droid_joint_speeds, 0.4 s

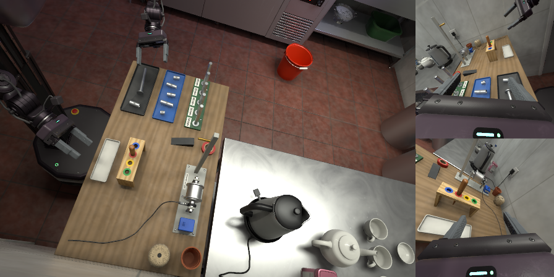R joints -66 -5 2 125 20 5 146, 268 -336 191, 82 -41 -41, -6 -77 64, 86. L joints 7 33 -18 80 -70 17 154, 430 94 183, 12 -94 -33, -90 4 -43, 110. Torso joints 915. Base. Camera 532 -642 1005, 17 44 -88, 98 5 21

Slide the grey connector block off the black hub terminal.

[-0.02, 0.61, 0.16, 0.20, 0.08, -0.52, -1.44, 0.73, 0.00, 0.00, 0.00, 0.00, 0.00, 0.00, 0.00, 0.00, -0.002, 0.000, 0.000, 0.000]
